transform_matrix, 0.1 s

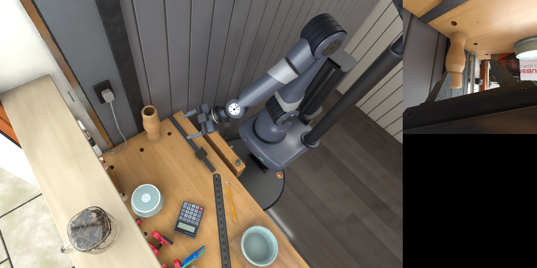R 419 -167 167, 65 -45 -62, 34 89 -29, 77. Camera 721 238 1020, -33 -35 -87, -80 59 7
matrix: -0.681 0.340 0.648 0.419 0.022 0.895 -0.446 -0.167 -0.732 -0.289 -0.617 0.167; gripper: 0.077

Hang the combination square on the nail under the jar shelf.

matrix: -0.613 0.535 0.581 0.423 0.205 0.818 -0.537 -0.144 -0.763 -0.210 -0.611 0.145
